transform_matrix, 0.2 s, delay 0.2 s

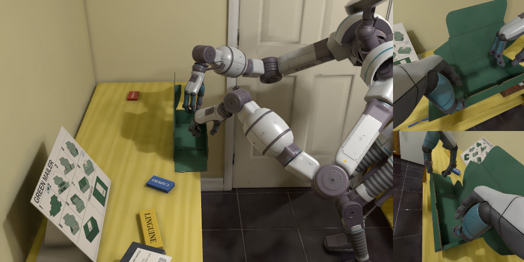R 829 -84 905, -3 2 -100, 56 83 0, 20, tips 21 38 153, 30 78 155, 6 78 154. L 789 123 912, 2 -35 -94, -100 5 -4, 36, tips 21 -29 153, 30 -86 155, 6 -86 154. Base. Camera 835 1729 1902, 0 -85 -52, -100 1 -1
right matrix: -0.828 0.560 -0.025 0.829 0.559 0.829 0.020 -0.084 0.032 0.003 -0.999 0.905; gripper: 0.020; thumb: 0.021 0.038 0.153; index: 0.030 0.078 0.155; middle: 0.006 0.078 0.154
left matrix: -0.062 -0.998 0.017 0.789 -0.935 0.052 -0.350 0.123 0.349 -0.038 -0.936 0.912; gripper: 0.036; thumb: 0.021 -0.029 0.153; index: 0.030 -0.086 0.155; middle: 0.006 -0.086 0.154
base: 0.000 0.000 0.000

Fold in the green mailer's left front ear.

right matrix: -0.897 0.439 0.050 0.844 0.438 0.898 -0.036 -0.070 -0.061 -0.010 -0.998 0.832; thumb: 0.021 0.038 0.154; index: 0.029 0.078 0.155; middle: 0.006 0.077 0.154
left matrix: -0.088 -0.996 -0.004 0.780 -0.935 0.084 -0.345 0.155 0.344 -0.027 -0.938 0.870; gripper: 0.037; index: 0.030 -0.087 0.155; middle: 0.006 -0.087 0.154
